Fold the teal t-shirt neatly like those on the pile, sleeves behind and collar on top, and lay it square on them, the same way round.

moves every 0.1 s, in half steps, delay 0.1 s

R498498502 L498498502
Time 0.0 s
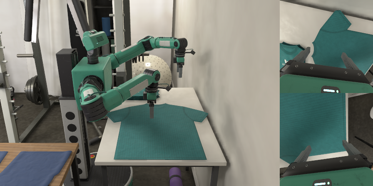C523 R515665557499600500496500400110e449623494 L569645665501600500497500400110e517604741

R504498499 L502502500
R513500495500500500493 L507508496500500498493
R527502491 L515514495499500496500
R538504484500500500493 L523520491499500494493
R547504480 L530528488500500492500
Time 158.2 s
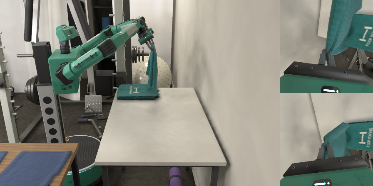C523 R523613717550586499414550502007e447589641 L525613774550587499413550502007e429595827

B490512506
hold
hold
hold
hold
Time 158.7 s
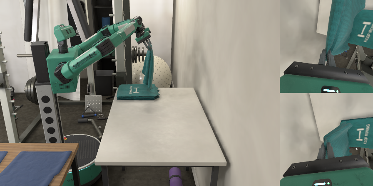C523 R521614720550587500413550501007e445589645 L522614777549587499413549501007e425595830

hold
hold
hold
hold
hold
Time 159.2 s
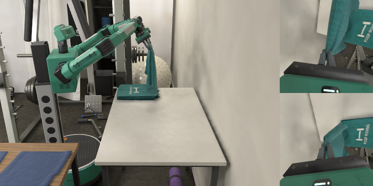C523 R520614721550587500413550501007e445589645 L522613778550587499413550501007e424595831

hold
hold
hold
hold
hold
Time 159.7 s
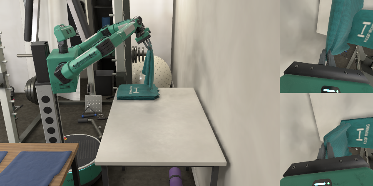C523 R520614721550587500413550501007e445589645 L522613777550587499413550501007e424595831

hold
hold
hold
hold
hold
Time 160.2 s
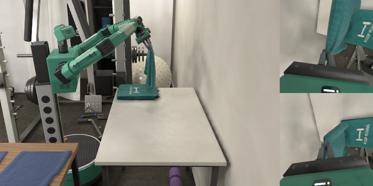C523 R520614721550587500413550501007e445589645 L522613777550587499413550501007e424595831

hold
hold
hold
hold
hold
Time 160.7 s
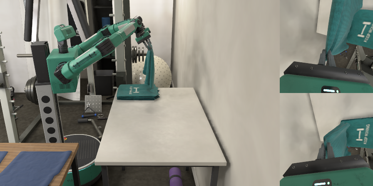C523 R520614721550587500413550501007e445589645 L522613777550587499413550501007e424595831

hold
hold
hold
hold
hold
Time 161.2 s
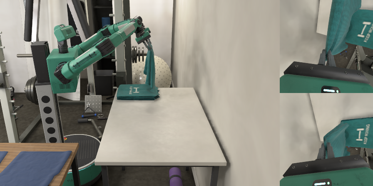C523 R520614721550587500413550501007e445589645 L522613777550587499413550501007e424595831

hold
hold
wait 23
R502498500500500498500 L502498500500500498500
R508500498499500496500 L508500498499500496500
R520502498499500494500 L518502498501500494500
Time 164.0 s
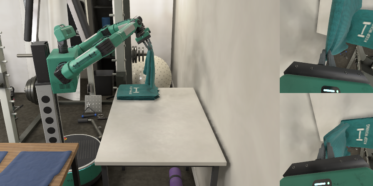C523 R521614721551586500414551501007e445589645 L522613777550586499414550501007e425595830

R528504498499498494500 L526504497501498494500
R536506497500498492500 L532506496500498492500
R538508496500500490500 L536506497500498490500
R540510496500500488500 L536508497500500488500
R538510498498498488500 L534510497500500488500
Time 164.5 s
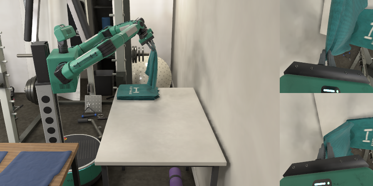C523 R529616720556583500417556501007e446591646 L530615777555583500417555500007e427597827

R534510497498498490500 L530510498500500490500
R526512499500500492500 L526510499500498492500
R520518498500500492500 L522516498498498492500
R518522498500500492500 L518522496498500492500e507514496
R516528499 L514528499500500492500
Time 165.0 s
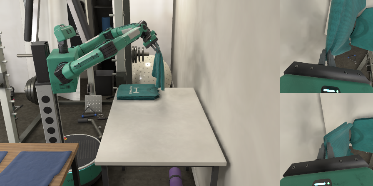C523 R539620720563578500422563500007e449595647 L539620776562578500422562500007e430602825

R514534499499500494500 L512532500501500494500
R512538498499500494500 L512538500499500494500
R510538498501500494500 L510540500
R511536502 L509542504499500496500
R507536507499500496500 L507540507499500496500
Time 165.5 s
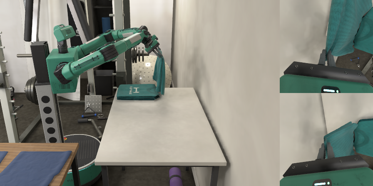C523 R542630718566575500425566501007e451600645 L542629774566575500425566500007e432606827

R498532509499500496500 L500538512499500496500
R488530511 L491536516
R480526514498500498500 L480536524498498498500e491504526
R473520518497500496500e492496481 L474534532
R506496519498500500500e500500498 L502504518498500500500 B500500500
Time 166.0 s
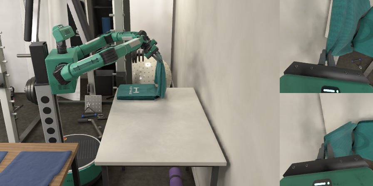C523 R539638716568573500427568501007e451601643 L541635771568573500427568502007e431609830

Re504508501
hold
hold
hold
L502504512498500500500
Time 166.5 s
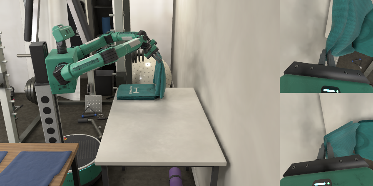C523 R540637717568574500426568501007e451602644 L540635770568573499427568503007e431609829

hold
hold
hold
hold
hold
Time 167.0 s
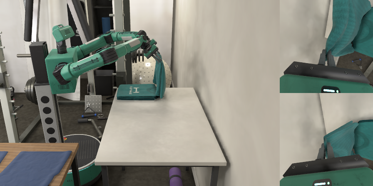C523 R540637718568574500426568501007e451602644 L540634770568573499427568503007e432609829

hold
hold
hold
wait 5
Le496482493
Le489458486
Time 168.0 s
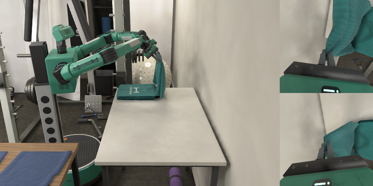C523 R540637717568574500426568501007e451602643 L540635770568574499427568503007e432608828

L504502507
hold
hold
hold
hold
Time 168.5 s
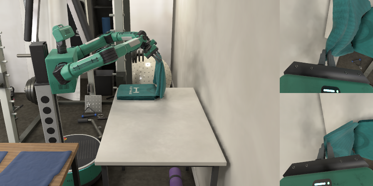C523 R540636718568574500426568501007e451602643 L540635770568573499427568503007e432608828

hold
hold
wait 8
B500499500
B500498501
L506506509500502500500 B499498502
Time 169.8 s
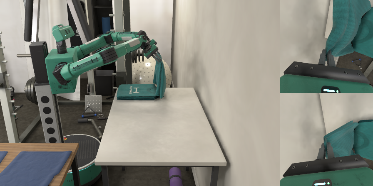C523 R540636718568574500426568501007e451602643 L540635770568573499427568503007e432608828

B499497502
R502502508500502500500 L506506509 B499496503
B499494504
L503504505498502500500 B498494504
R498496502498502498500 L501500504 B498493504
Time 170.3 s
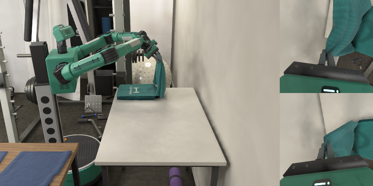C523 R541637718567574500426567501007e452602642 L541636771568573499427568503007e431609827

R498496502 L501496504500502500500 B498492505
R496494503500502500500 L500494502 B498491506
R496496499 L500494498500502498500 B497491506
R494496501500502500500 L500494498500504498500 B497490506
R496496503500504498500 L500496502 B497489507
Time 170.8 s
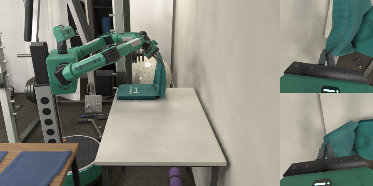C523 R541637718567574499426567501007e453601640 L541636771568574499426568503007e429609824

L505498503500502500500 B497489508
R498500502500502500500 L505498503500504500500 B497488508
R496498503500504500500 L504496501 B498488508
L504496501500502498500 B498487509
R498498502500504500500 L504498501500504498500 B497486509
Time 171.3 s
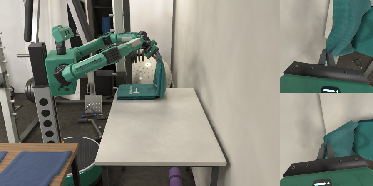C523 R541637718567574499426567501007e455601639 L541636771568574499426568503007e426610820

R498498502500504500500 L505498503500504500500 B497485509
L504496501500504500500 B497485510
R498498500500504498500 L504496499500504500500 B497485510
R498500502 L505498503500504498500 B496485510
R499498504500504500500 L505498503500504498500 B496484510
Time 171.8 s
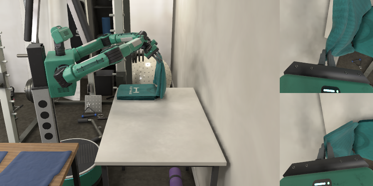C523 R541637718568574499426568501007e458601637 L541636771567574499426567503007e424611815

R498496502500504500500 L505498503500504500500 B496484511
R496496503500504500500 L506496501500504500500 B497483511
R498498502500504498500 L506498501500504500500 B497483511
R498498502500504498500 L507498503500504498500 B496483512
R498498502500506500500 L507496503500504498500 B496483512
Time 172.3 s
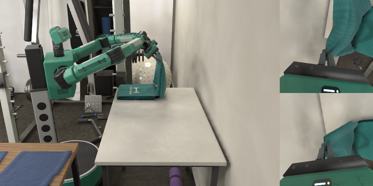C523 R541637718568574499426568501007e462600635 L541636770567574499426567503007e420613807

L505494503500504498500 B496483511
R496496503500504500500 L506496501500506500500 B496482511
R500498500500504500500 L508500500 B496482512
R498498502500504498500 L506498501500504500500 B497482512
R498498502500506498500 L506498501500504498500 B497483511
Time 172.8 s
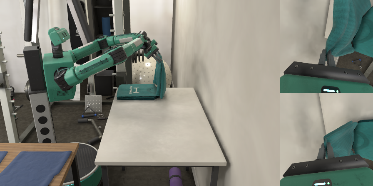C523 R541637718567574500426567501007e466600633 L541636771567574499426567503007e418614799

L505498503500504498500 B496483511
R498496502500504500500 L505496503500506498500 B496483512
R496496501500504500500 L505494503 B496483512
R498498502500504500500 L506496501500504500500 B496483511
R500500502500504500500 L506498501500504500500 B496483510
